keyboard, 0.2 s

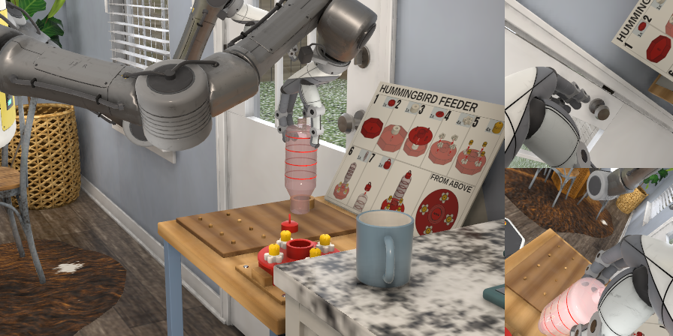R 85 284 1334, 1 100 1, -55 0 83, 50, tips 13 15 134, 26 82 135, 7 82 135, -11 47 60. L 34 196 1781, 12 95 30, -97 18 -18, 104, tips 9 10 133, 25 -112 135, 6 -113 135, -11 -113 131. Base. Camera 508, 0 25 97, 100 1 0

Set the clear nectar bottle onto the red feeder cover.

R> a3 r1 s48 q10 x15
